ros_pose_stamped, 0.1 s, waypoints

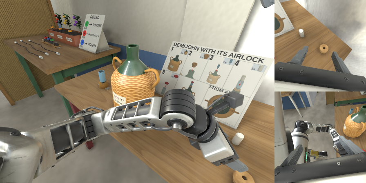R 219 8 443, -7 79 -61, 100 9 0, 110. L 391 -68 129, 37 -66 -66, -88 -47 -3, 72. Base. Camera 116 44 430, 71 41 -56, 50 -87 0
right_pose: {position: {x: 0.2188, y: 0.0077, z: 0.4427}, orientation: {x: -0.607, y: -0.663, z: -0.297, w: 0.324}}
right_gripper: {position: 0.1100}
left_pose: {position: {x: 0.3906, y: -0.0683, z: 0.1287}, orientation: {x: 0.777, y: -0.474, z: 0.363, w: 0.202}}
left_gripper: {position: 0.0720}
base: {forward: 0.0000, left: 0.0000, turn_left: 0.000}

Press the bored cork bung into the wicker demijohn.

right_pose: {position: {x: 0.2194, y: 0.0083, z: 0.4421}, orientation: {x: -0.607, y: -0.662, z: -0.297, w: 0.324}}
left_pose: {position: {x: 0.3821, y: -0.0876, z: 0.1132}, orientation: {x: 0.770, y: -0.483, z: 0.365, w: 0.202}}
base: {forward: -0.0002, left: 0.0000, turn_left: 0.000}
